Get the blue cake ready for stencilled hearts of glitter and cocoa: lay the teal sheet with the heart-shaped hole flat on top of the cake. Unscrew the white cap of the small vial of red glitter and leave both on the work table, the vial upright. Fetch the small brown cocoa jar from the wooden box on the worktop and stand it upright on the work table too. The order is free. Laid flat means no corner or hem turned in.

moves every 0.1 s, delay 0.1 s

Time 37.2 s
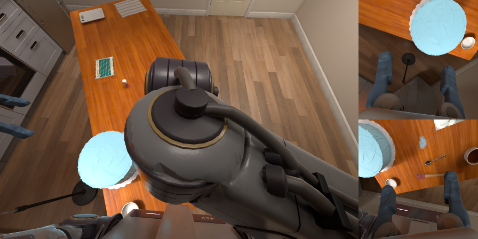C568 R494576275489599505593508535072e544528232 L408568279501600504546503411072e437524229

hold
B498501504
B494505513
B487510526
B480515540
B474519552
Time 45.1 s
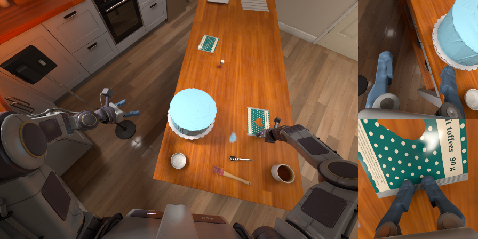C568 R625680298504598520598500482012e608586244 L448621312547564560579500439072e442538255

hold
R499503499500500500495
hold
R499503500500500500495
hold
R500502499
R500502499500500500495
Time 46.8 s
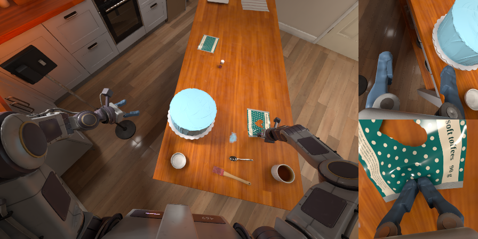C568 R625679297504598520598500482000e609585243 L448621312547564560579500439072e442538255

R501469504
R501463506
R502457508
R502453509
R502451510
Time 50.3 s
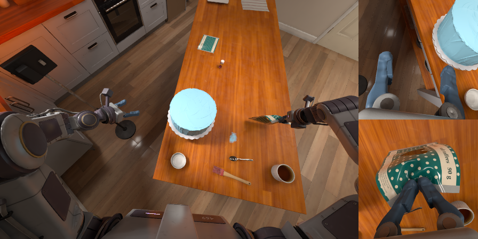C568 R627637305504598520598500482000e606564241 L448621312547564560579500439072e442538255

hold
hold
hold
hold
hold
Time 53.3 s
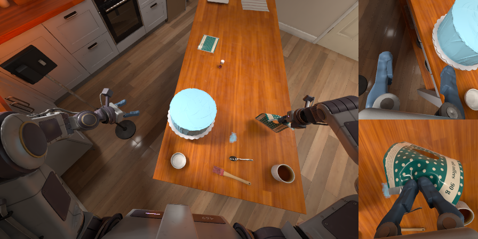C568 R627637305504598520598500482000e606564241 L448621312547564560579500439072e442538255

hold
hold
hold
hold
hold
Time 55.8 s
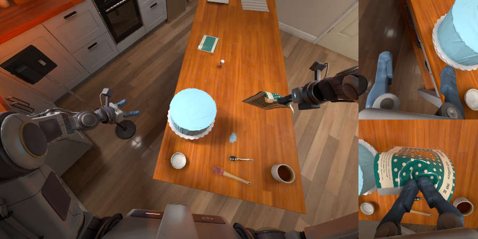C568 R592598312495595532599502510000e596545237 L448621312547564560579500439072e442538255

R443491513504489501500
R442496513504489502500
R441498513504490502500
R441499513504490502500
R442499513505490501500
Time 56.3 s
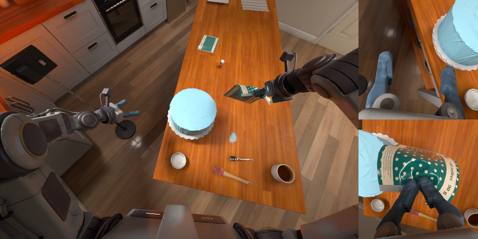C568 R567596318488593536597503525000e590543241 L448621312547564560579500439072e442538255

R442499513505490501500
R441499512504490501500
R441499513504490502500
R441499513504490502500
R441499513505489502500
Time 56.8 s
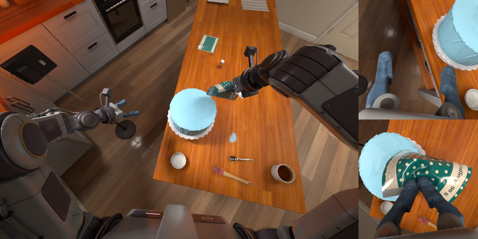C568 R544595322482590539592502538000e580543248 L448621312547564560579500439072e442538255

R441499512505490501500
R441499513505490501500
R441499513504490501500
R445499512504490501500
R461499508503493501500
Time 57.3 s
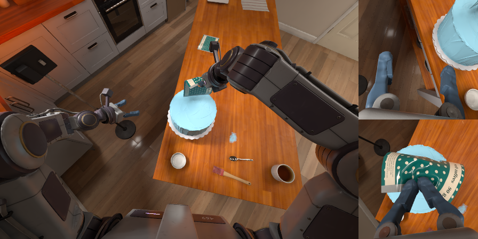C568 R519595327475588541586500552000e564544254 L448621312547564560579500439072e442538255

R480500504
hold
R499500501
hold
hold
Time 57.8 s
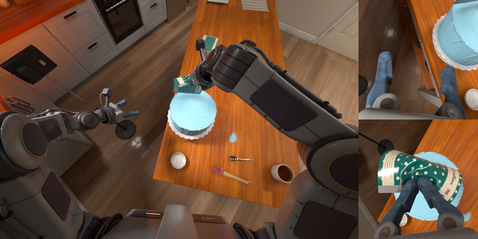C568 R514595328473587542584500554000e561545255 L448621312547564560579500439072e442538255

hold
hold
hold
hold
hold
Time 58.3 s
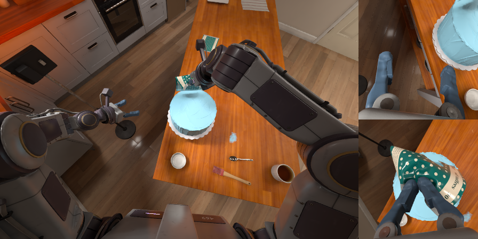C568 R514595328473587542584500554000e561545255 L448621312547564560579500439072e442538255

hold
hold
hold
hold
hold
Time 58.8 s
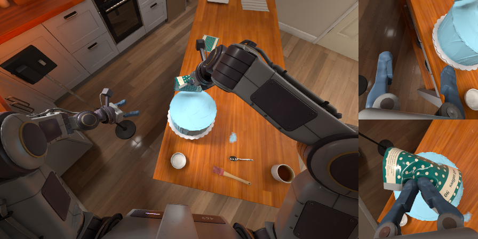C568 R514595328473587542584500554000e561545255 L448621312547564560579500439072e442538255

hold
hold
hold
hold
hold
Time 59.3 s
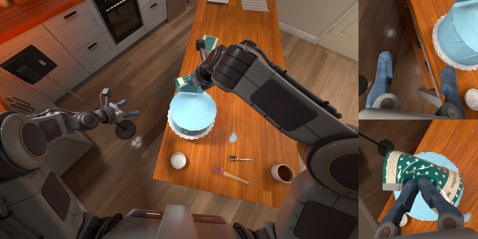C568 R514595328473587542584500554000e561545255 L448621312547564560579500439072e442538255

hold
hold
hold
hold
hold
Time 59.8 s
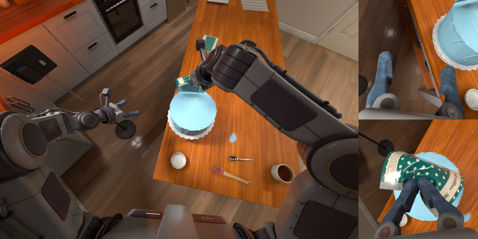C568 R514595328473587542584500554000e561545255 L448621312547564560579500439072e442538255

hold
hold
hold
hold
hold
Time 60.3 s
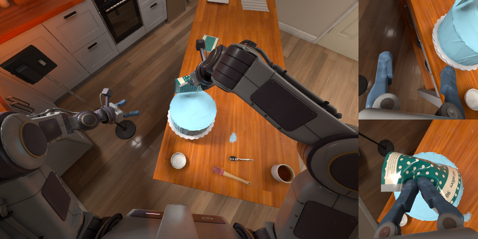C568 R514595328473587542584500554000e561545255 L448621312547564560579500439072e442538255

hold
hold
hold
hold
hold
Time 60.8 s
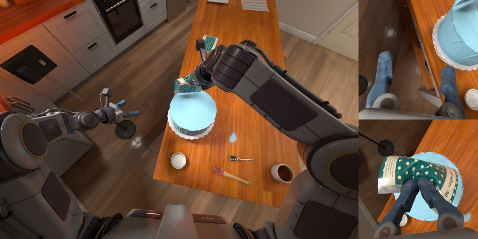C568 R514595328473587542584500554000e561545255 L448621312547564560579500439072e442538255

hold
hold
hold
hold
hold
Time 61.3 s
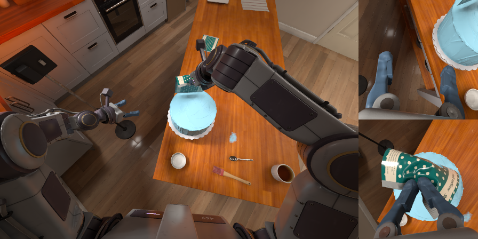C568 R514595328473587542584500554000e561545255 L448621312547564560579500439072e442538255

hold
hold
hold
hold
hold
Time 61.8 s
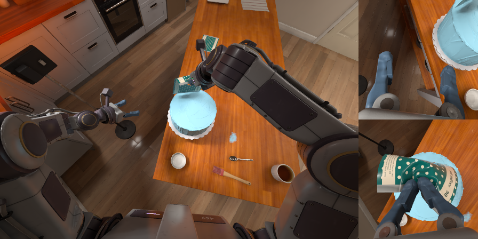C568 R514595328473587542584500554000e561545255 L448621312547564560579500439072e442538255

hold
hold
hold
hold
hold
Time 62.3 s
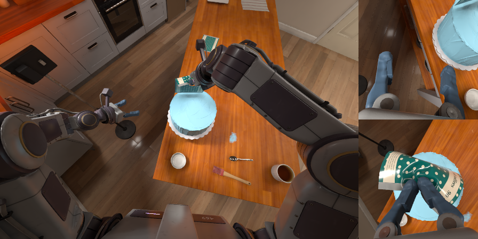C568 R514595328473587542584500554000e561545255 L448621312547564560579500439072e442538255

hold
hold
hold
hold
hold
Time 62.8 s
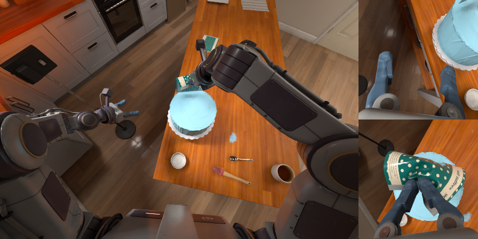C568 R514595328473587542584500554000e561545255 L448621312547564560579500439072e442538255

hold
hold
hold
hold
hold
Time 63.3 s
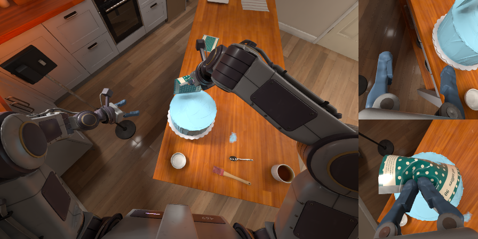C568 R514595328473587542584500554000e561545255 L448621312547564560579500439072e442538255

hold
hold
hold
hold
hold
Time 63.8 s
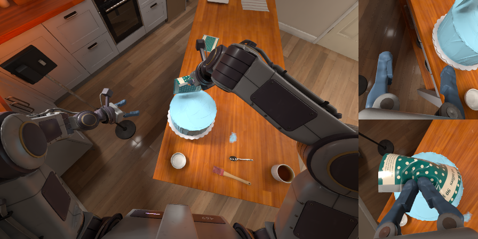C568 R514595328473587542584500554000e561545255 L448621312547564560579500439072e442538255

hold
hold
hold
hold
hold
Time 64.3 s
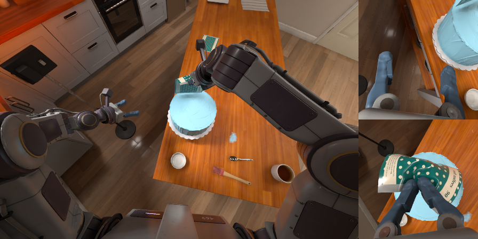C568 R514595328473587542584500554000e561545255 L448621312547564560579500439072e442538255

hold
hold
hold
hold
hold
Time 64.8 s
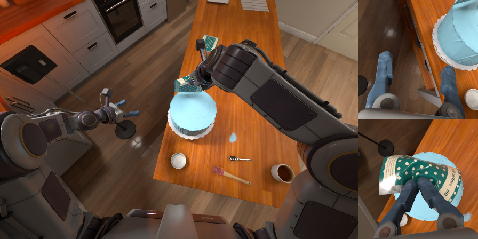C568 R514595328473587542584500554000e561545255 L448621312547564560579500439072e442538255

hold
hold
hold
hold
hold
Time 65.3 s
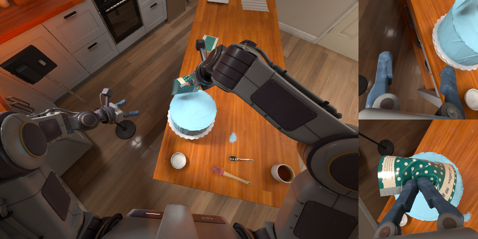C568 R514595328473587542584500554000e561545255 L448621312547564560579500439072e442538255

hold
hold
hold
hold
hold
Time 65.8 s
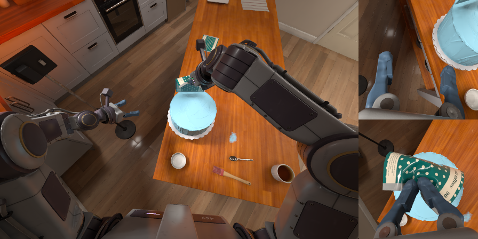C568 R514595328473587542584500554000e561545255 L448621312547564560579500439072e442538255

hold
hold
hold
hold
hold
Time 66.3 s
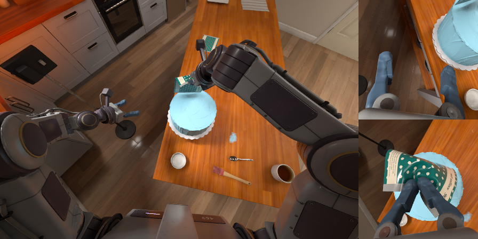C568 R514595328473587542584500554000e561545255 L448621312547564560579500439072e442538255

hold
hold
hold
hold
hold
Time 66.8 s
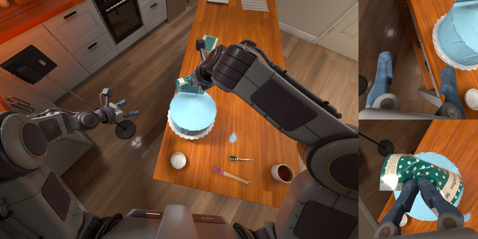C568 R514595328473587542584500554000e561545255 L448621312547564560579500439072e442538255

hold
hold
hold
hold
hold
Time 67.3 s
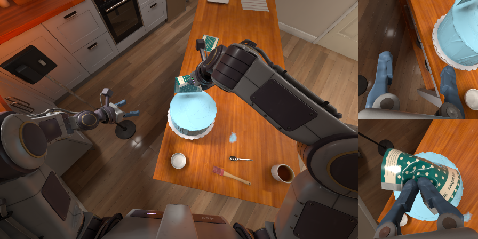C568 R514595328473587542584500554000e561545255 L448621312547564560579500439072e442538255

hold
hold
hold
hold
hold
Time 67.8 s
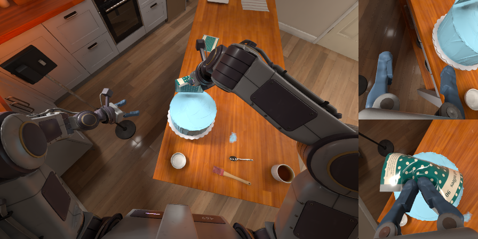C568 R514595328473587542584500554000e561545255 L448621312547564560579500439072e442538255

hold
hold
hold
hold
hold
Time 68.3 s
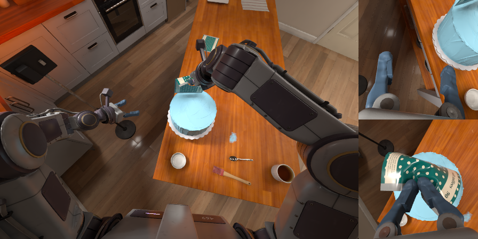C568 R514595328473587542584500554000e561545255 L448621312547564560579500439072e442538255

hold
hold
hold
hold
hold
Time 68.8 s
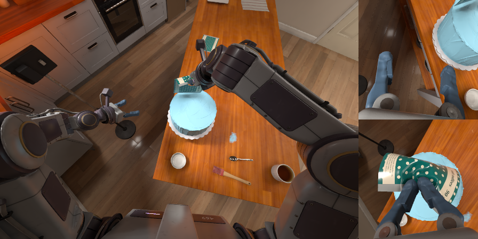C568 R514595328473587542584500554000e561545255 L448621312547564560579500439072e442538255

hold
hold
hold
hold
hold
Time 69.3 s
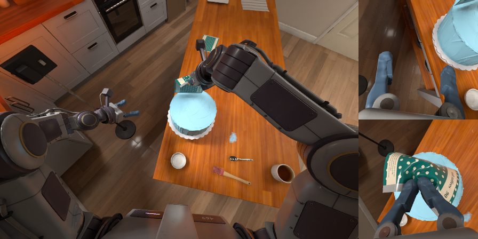C568 R514595328473587542584500554000e561545255 L448621312547564560579500439072e442538255

hold
hold
hold
hold
hold
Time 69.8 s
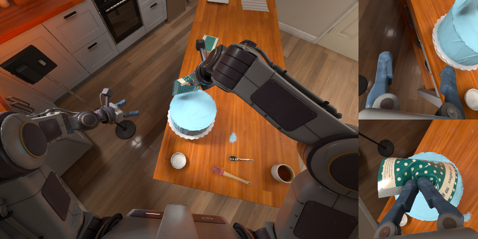C568 R514595328473587542584500554000e561545255 L448621312547564560579500439072e442538255

hold
hold
hold
hold
hold
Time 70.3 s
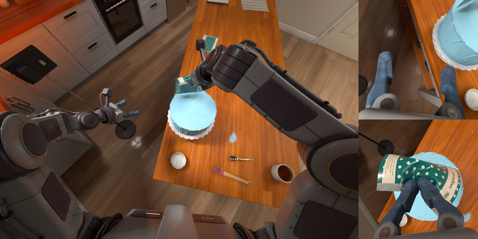C568 R514595328473587542584500554000e561545255 L448621312547564560579500439072e442538255

hold
hold
hold
hold
hold
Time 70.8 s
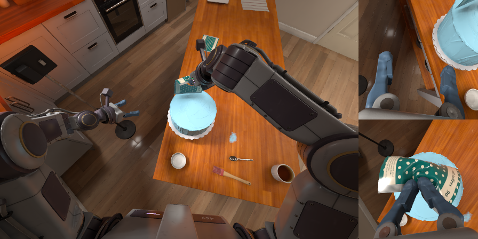C568 R514595328473587542584500554000e561545255 L448621312547564560579500439072e442538255

hold
hold
hold
hold
hold
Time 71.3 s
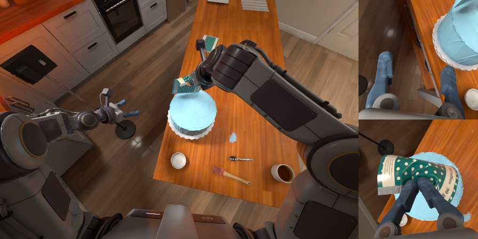C568 R514595328473587542584500554000e561545255 L448621312547564560579500439072e442538255

hold
hold
hold
hold
R503508506
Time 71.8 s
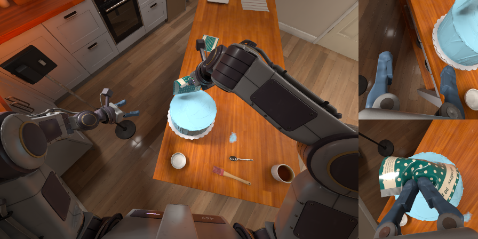C568 R514595328473587542584500554000e561545255 L448621312547564560579500439072e442538255

R506516509
R508523499
R508525483
R507525469 L500500500
R506524464
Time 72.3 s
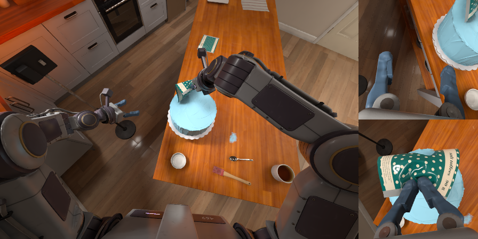C568 R517604325473587542584500554000e568547256 L448621312547564560579500439072e442538255

R506525463
R506527463498500500500
R506532464494501497500
R506536465490500494500
R506540467488500492500
